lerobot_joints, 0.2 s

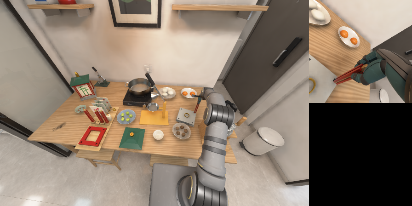R joints 13 52 -2 65 -5 27 9, 664 -146 171, -1 -1 -100, 95 -32 -1, 12, tips 14 25 104, 19 50 106, 6 50 105. Torso joints 565. Base. Head 6 46. Camera 19 167 788, 69 7 -72, 10 -100 0
{"j1.pos": 12.7, "j2.pos": 51.9, "j3.pos": -1.7, "j4.pos": 65.2, "j5.pos": -5.4, "j6.pos": 26.7, "j7.pos": 9.2, "grip.pos": 15, "thumb_x.pos": 14.5, "thumb_y.pos": 24.7, "thumb_z.pos": 104.1, "index_x.pos": 19.4, "index_y.pos": 49.8, "index_z.pos": 105.9, "middle_x.pos": 5.9, "middle_y.pos": 49.5, "middle_z.pos": 104.6, "t1.pos": 564.7, "forward.pos": 0.0, "left.pos": 0.0, "turn_left.pos": 0.0, "pan.pos": 5.7, "tilt.pos": 45.9}

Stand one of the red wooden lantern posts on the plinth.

{"j1.pos": 12.7, "j2.pos": 52.4, "j3.pos": -1.7, "j4.pos": 65.4, "j5.pos": -5.4, "j6.pos": 26.5, "j7.pos": 9.2, "grip.pos": 0, "thumb_x.pos": 15.1, "thumb_y.pos": 39.3, "thumb_z.pos": 100.3, "index_x.pos": 18.0, "index_y.pos": 40.3, "index_z.pos": 102.6, "middle_x.pos": 4.9, "middle_y.pos": 44.5, "middle_z.pos": 103.6, "t1.pos": 564.4, "forward.pos": 0.2, "left.pos": -0.1, "turn_left.pos": 0.0, "pan.pos": 5.7, "tilt.pos": 45.8}
